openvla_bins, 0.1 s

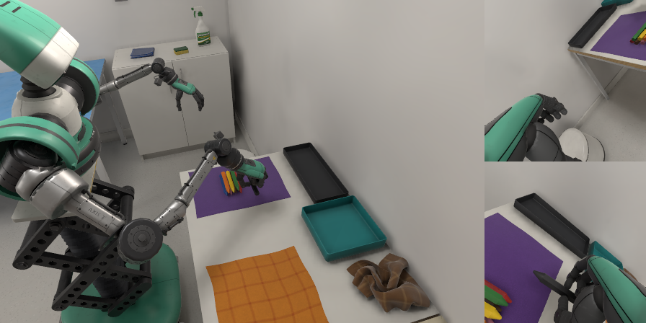R 37 84 1035, 5 78 62, 97 -19 16, 4, tips 18 32 107, 19 59 108, 7 45 65, -10 42 57, -22 41 52. L -234 -239 1385, 5 77 63, -100 2 6, 77, tips 15 0 125, 21 -92 126, 4 -92 125, -12 -93 121, -27 -93 108. Base. Camera 802, -5 -78 -63

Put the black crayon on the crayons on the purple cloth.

120 124 137 128 128 128 1 128 128 128 128 128 128 128 128 128 128 128 128 128 128 128 128 135 122 128 128 128 169 128 126 128 128 126 128 128 125 128 128 125 128 128 125 128 128 128 128
